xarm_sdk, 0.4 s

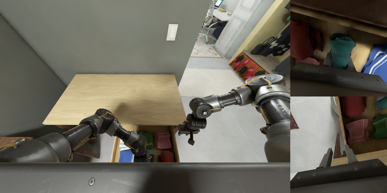R 328 -258 831, 0 0 -100, 0 100 0, 40. L 196 -30 684, 7 -23 -97, 0 97 -23, 30. Base. Head 0 52. Camera 125 0 1504, 61 0 -79, 0 -100 0
right.set_servo_cartesian([328.2, -257.8, 831.2, 179.9, 0.0, -179.9])
right.set_gripper_position(309)
left.set_servo_cartesian([196.1, -30.4, 684.3, -166.9, 4.0, -179.1])
left.set_gripper_position(233)
base.move(0.0, 0.0, 0.0)
head.move(0.0, 52.1)

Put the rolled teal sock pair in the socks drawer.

right.set_servo_cartesian([328.2, -257.6, 831.3, 180.0, 0.0, -179.9])
left.set_servo_cartesian([196.5, -29.0, 685.1, -168.7, 4.0, -179.3])
left.set_gripper_position(396)
